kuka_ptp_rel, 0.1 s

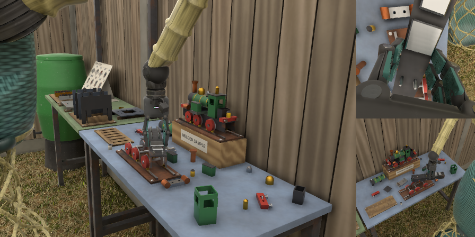R joints 122 27 26 130 -95 -37 39, 524 -168 141, -1 -1 -100, -77 64 0, 50. Torso joints 792. Base. Camera -166 -903 484, 71 65 -26, 68 -73 2

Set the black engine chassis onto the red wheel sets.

PTP_REL {A1 -0.47, A2 -1.29, A3 0.97, A4 -0.78, A5 0.51, A6 0.14, A7 -3.48}
GRIP(39.0)
SET_torso({t1 1.5})
